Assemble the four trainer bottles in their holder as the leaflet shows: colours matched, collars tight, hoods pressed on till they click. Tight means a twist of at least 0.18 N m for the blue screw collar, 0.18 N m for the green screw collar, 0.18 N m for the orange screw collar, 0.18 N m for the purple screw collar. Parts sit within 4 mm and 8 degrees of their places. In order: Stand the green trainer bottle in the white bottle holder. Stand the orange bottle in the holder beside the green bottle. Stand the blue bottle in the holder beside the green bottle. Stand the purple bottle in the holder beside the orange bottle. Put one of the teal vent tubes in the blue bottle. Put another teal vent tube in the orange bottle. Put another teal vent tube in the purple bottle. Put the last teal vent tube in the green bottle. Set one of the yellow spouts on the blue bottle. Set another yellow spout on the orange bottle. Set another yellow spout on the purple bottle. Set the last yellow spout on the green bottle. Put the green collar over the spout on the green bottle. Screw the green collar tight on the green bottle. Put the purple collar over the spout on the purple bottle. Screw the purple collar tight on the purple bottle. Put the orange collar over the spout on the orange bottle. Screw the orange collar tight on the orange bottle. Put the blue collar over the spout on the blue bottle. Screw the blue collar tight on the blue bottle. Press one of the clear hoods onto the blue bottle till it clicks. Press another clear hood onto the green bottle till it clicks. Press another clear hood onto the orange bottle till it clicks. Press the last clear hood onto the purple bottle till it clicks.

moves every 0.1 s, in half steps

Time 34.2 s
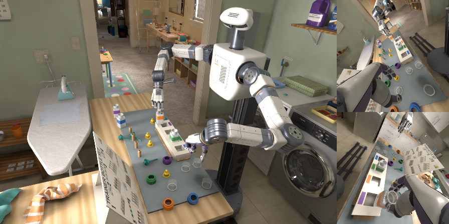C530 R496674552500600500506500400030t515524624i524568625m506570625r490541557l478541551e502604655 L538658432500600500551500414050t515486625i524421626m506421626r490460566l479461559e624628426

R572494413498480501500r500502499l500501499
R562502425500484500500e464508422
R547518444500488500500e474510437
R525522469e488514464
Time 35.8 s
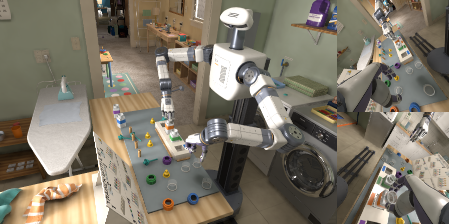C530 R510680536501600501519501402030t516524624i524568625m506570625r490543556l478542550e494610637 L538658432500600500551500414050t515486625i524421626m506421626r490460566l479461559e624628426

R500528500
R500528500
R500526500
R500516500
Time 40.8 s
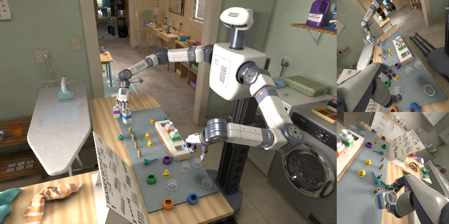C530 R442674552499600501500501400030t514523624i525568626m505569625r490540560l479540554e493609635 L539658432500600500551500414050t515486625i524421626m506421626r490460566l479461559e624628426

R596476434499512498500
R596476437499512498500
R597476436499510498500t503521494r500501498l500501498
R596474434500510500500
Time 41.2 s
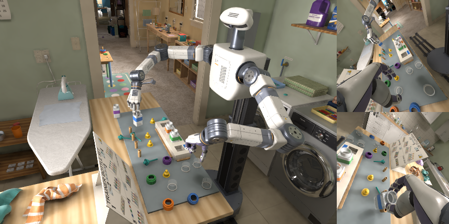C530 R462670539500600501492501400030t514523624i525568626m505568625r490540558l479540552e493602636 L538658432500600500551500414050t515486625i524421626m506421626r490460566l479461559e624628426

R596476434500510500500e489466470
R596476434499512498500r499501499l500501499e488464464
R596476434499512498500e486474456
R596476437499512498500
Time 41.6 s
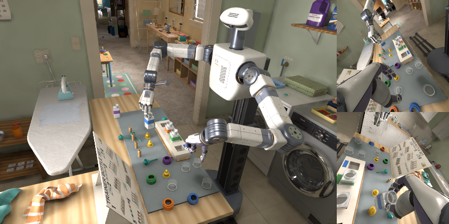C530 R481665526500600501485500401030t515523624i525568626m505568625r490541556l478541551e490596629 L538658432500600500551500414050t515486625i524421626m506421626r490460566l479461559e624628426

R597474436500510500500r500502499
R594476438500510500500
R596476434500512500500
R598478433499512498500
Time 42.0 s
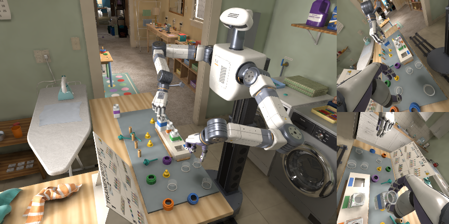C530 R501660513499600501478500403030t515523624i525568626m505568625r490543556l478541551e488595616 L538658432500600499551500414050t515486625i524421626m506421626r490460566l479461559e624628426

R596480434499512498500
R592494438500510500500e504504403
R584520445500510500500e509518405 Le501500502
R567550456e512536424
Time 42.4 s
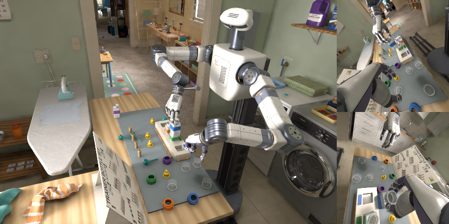C530 R519659500500600500470500404030t515523624i525568626m505568625r490543556l478541551e489597597 L538658432500600500551500414050t515486625i524421626m506421626r490460566l479461559e624628426

R542570472500504500500
R519574488
R505562497
R501546502
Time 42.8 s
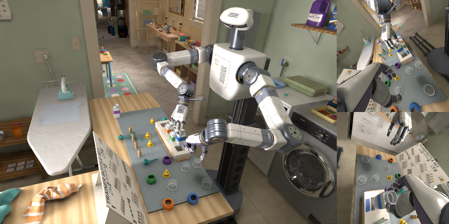C530 R525673496500600501469501405030t515523624i525568626m505568625r490543556l478541551e491607590 L538658432500600500551500414050t515486625i524421626m506421626r490460566l479461559e624628426

R500528500
R500516500
hold
hold
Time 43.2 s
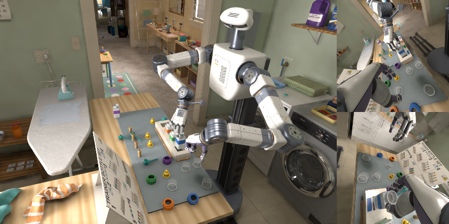C530 R525677496500600501469500405030t515523624i525568626m505568625r490543556l478541551e491610590 L538658432500600500551500414050t515486625i524421626m506421626r490460566l479461559e624628426

hold
R500500500500504500500
R501502497501508502500
R501508497
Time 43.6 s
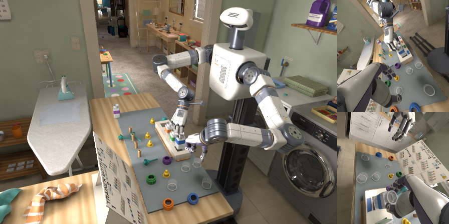C530 R525677496499600501466500406030t515523624i525568626m505568625r490543556l478541551e492610590 L538658432500600500551500414050t515486625i524421626m506421626r490460566l479461559e624628426

R501512497
R500516500e501500497
R500520500e503506496
R498524501
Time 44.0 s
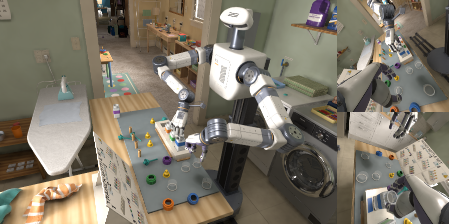C530 R525681496499600501465500406030t515523624i525568626m505568625r490543556l478541551e492611589 L538658432500600500551500414050t515486625i524421626m506421626r490460566l479461559e624628426

R501528502
R500528500
R500524500
R500516500i497487496m501490496
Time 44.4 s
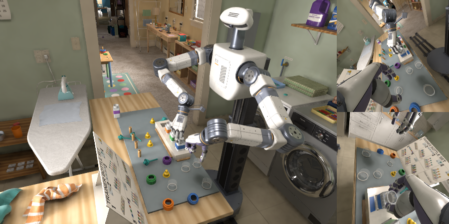C530 R525686496499600501466501406030t515523624i525568626m505568625r490543556l478541551e493615589 L538658432500600500551500414050t515486625i524421626m506421626r490460566l479461559e624628426

hold
hold
hold
R500498500t501511498i499494498m500495498
Rt500501500i501500500m499500500
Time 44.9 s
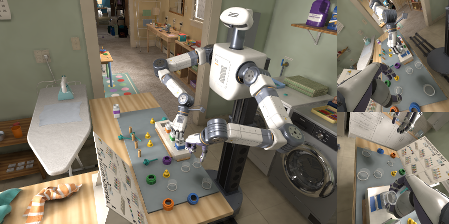C530 R525686496499600501466500406031t515522624i524568625m506568625r490543556l478541551e493616589 L538658432500600500551500414050t515486625i524421626m506421626r490460566l479461559e624628426

R500496500t500498500i500502500m500502500
R498492501t500499500m500501500
R493468504t500498500i499503500m500502500
R486446512t500495500i500507500m500506500r500500501l500500501e488460515
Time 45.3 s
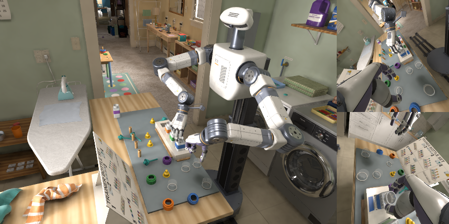C530 R524682496499600501465500406037t515519624i524571626m506571625r490543556l478541551e493614589 L538658432500600500551500414050t515486625i524421626m506421626r490460566l479461559e624628426

R461448534t500490500i500512500m500511500r500498504l500499503e482454543
R436466558t500493500i500509500r500497505l501497504e479456576
R415486574501502497500t500497500r500498506l501498505e483466597
R412496578l500499503e491476599
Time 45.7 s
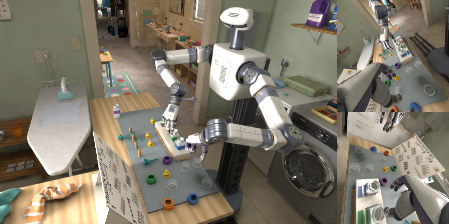C530 R511676508499600501465501406054t515512624i524581626m506581625r490540562l479539556e489606603 L538658432500600500551500414050t515486625i524421626m506421626r490460566l479461559e624628426

R412502578500502500500l500500502e497480598
R414502577500502500500r500500502l500500502e502476591
R413502575500502500500r500500502e507474587
R413502575r500500502l501500502e511476582
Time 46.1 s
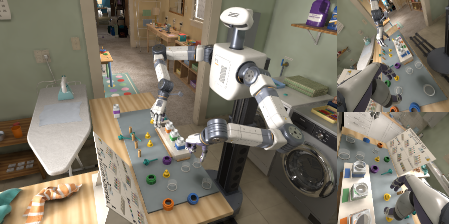C530 R493676524499600501464500407054t515512624i524581626m506581625r490540564l478539558e489601622 L538658432500600500551500414050t515486625i524421626m506421626r490460566l479461559e624628426

R411502576500502500500r500500502e514476574
R414504577l500500501e515472562
R413502575500502500500l500500501
R413500575
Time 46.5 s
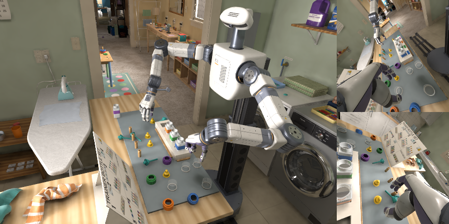C530 R476677539500600501463500407054t515512624i524581626m506581625r490540566l479539559e492596636 L538658432500600500551500414050t515486625i524421626m506421626r490460566l479461559e624628426

R415502574500502500500
R413502575
R412504578500502500500
R412502578
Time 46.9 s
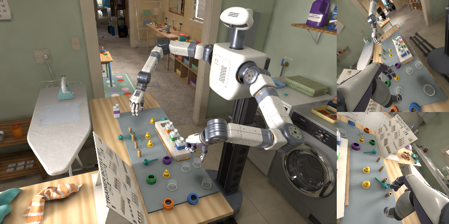C530 R458677555500600500461500408054t515512624i524581626m506581625r490540566l479539560e496594644 L538658432500600500551500414050t515486625i524421626m506421626r490460566l479461559e624628426

R414502577
R414502577500502500500
R415502574e506524512
R411502576e505520506
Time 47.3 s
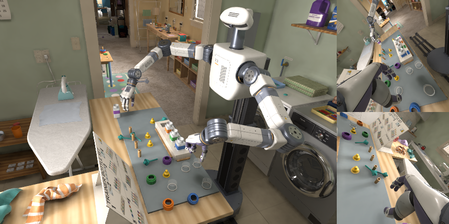C530 R441677570500600500460500408054t515512624i524581626m506581625r490540566l479539560e498599650 L538658432500600500551500414050t515486625i524421626m506421626r490460566l479461559e624628426

R411502576500500500500
R413502575
R415504574500502500500
R418504572
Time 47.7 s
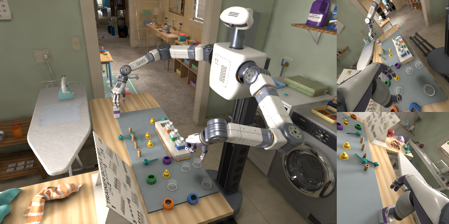C530 R423678585501600499460500409054t515512624i524581626m506581625r490540566l479539560e498604647 L538658432500600500551500414050t515486625i524421626m506421626r490460566l479461559e624628426

R432514560
R450522542
R473518521
hold
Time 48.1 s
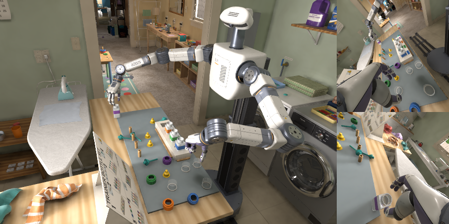C530 R414681593501600499460500409054t515512624i524581626m506581625r490540566l479539560e495610640 L538658432500600500551500414050t515486625i524421626m506421626r490460566l479461559e624628426

hold
hold
R497518504
R494536505t500505500i500495500m500495500
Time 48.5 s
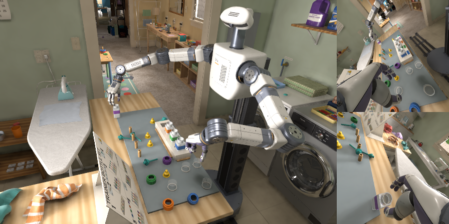C530 R414683593500600500460500409054t515512624i524581626m506581625r490540566l479539560e495611639 L539658432500600500551500414050t515486625i524421626m506421626r490460566l479461559e624628426

R496544505503500501500
R497534504t500505500i500495500m500495500
R500520500t500504500i500494500m500495500
Rt500504500i500494500m500495500
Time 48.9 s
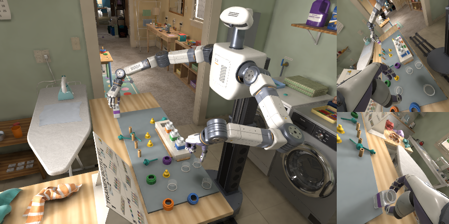C530 R414689594500600501460501409040t515518624i524574626m506574625r490540566l479539560e495615636 L538658432500600500551500414050t515486625i524421626m506421626r490460566l479461559e624628426

R500500500t500504500i500494500m500495500
Rt500504500i500494500m500495500
Rt500504500i500494500m500495500
Rt500499500i500499500m500495500
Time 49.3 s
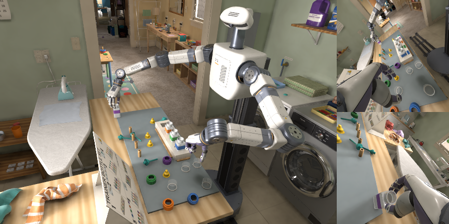C530 R414689594500600501460501409033t515521625i524569626m506568626r490540566l479539560e495615636 L538658432500600500551500414050t515486625i524421626m506421626r490460566l479461559e624628426

Rm500498500
R504486500t501510498i499493498m500497498r500500499l500500499e498482514
R515462494t502519496i499490497m500494497r500500497l501500497
R537450485
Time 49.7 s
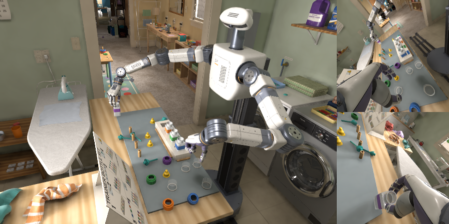C530 R415684593500600501459501409031t515522624i524568625m506567625r490540564l479539558e495612639 L538658432500600500551500414050t515486625i524421626m506421626r490460566l479461559e624628426

R570460470r500500497l501501497
R595476462500498500500r500500497l501500497
R603484455497496499500t501518496i498490498m500493498r500500497l500500498
R603488455497496499500t502521495i498489497r500500497l500500498e525466548
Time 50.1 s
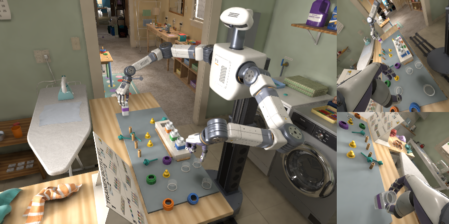C530 R434680585499600500461500408031t515522624i524568626m506567625r490540561l479539555e501604653 L539658432500600500551500414050t515486625i524421626m506421626r490460566l479461559e624628426

R601490456499496498500t502523494i498487497m500491497r500500497l500500498
R603490455l500501498
R605490454499496498500r500501498l500501498
R605488454
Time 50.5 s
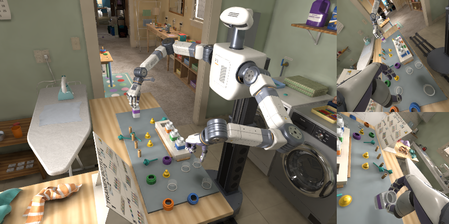C530 R454677576499600500463500407030t514522624i524568626m506567625r490540558l479540552e505598660 L538658432500600500551500414050t515486625i524421626m506421626r490460566l479461559e624628426

R603488455500496500500e506478511
R601490456r499501499l500501499
R601490456
R603490455499498498500
